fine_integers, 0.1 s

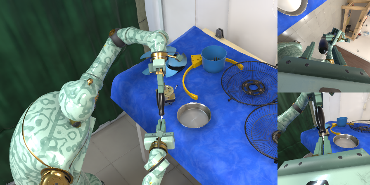R 569 78 144, -2 100 -7, 99 3 11, 5. L 561 183 221, 9 -76 -64, 7 -64 77, 55. Camera 741 -851 1253, -18 69 -70, 98 14 -12
56867,7784,14405,-11855,-13518,-12418,464,56146,18323,22051,22635,1289,610,5458

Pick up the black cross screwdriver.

56838,7823,14433,-11838,-13503,-12431,0,56265,16102,20203,22622,1293,622,5458
